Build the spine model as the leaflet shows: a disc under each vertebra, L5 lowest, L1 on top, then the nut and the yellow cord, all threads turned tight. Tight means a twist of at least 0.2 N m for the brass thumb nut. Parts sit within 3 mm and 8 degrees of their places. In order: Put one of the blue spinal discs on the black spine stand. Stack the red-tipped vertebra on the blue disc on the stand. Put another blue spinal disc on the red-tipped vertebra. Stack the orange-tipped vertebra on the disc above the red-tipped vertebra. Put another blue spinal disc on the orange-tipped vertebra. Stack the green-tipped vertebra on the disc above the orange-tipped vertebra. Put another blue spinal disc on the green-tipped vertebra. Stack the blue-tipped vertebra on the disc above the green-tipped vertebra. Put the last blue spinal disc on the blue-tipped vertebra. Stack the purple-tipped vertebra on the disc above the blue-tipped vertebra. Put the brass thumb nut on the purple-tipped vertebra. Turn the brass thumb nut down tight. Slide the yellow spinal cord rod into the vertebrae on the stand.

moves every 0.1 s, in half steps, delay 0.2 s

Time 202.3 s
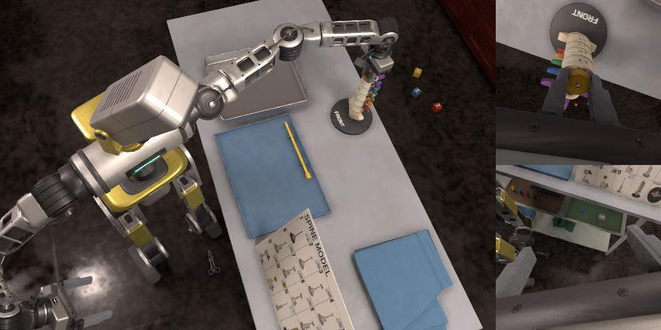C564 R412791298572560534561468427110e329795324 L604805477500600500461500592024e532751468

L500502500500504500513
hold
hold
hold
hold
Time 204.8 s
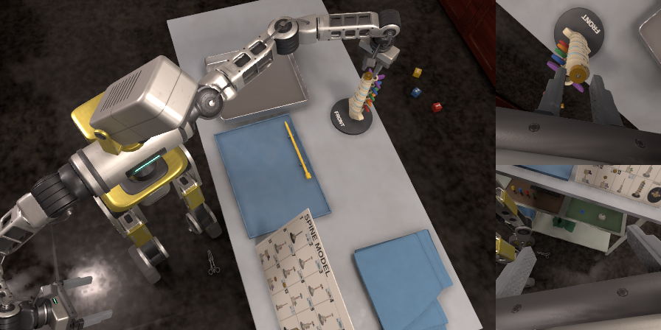C564 R412791298572560534561468427110e329795324 L600793472502600501421501561029e526745473

L445552423498464494500
L447552421496464494500
L449554421498464492500
L449552423498464492500
L447552423498464494500
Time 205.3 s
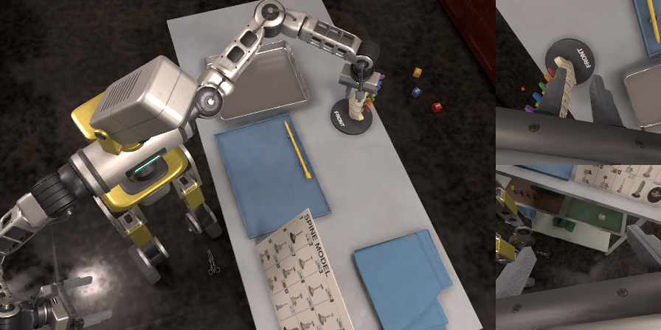C564 R412791298572560534561468427110e329795324 L587806452508600501406507532029e517738479

L449552423498464494500
L449552423498464494500
L449550423498464494500
L449552423498464494500
L449554425498464494500
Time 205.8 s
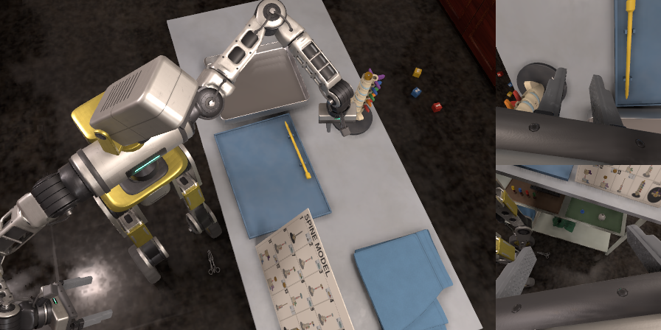C564 R412791298572560534561468427110e329795324 L572820431513599503401514499029e520738477

L451560429498464494500
L460566440498470494500
L475576457500478496500
L487572477500486498500
L495552490
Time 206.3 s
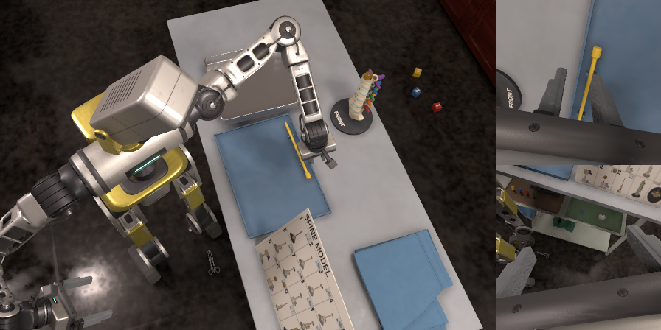C564 R412791298572560534561468427110e329795324 L560839411518598507407519468029e531752469

L500528498
hold
L500502502
hold
hold
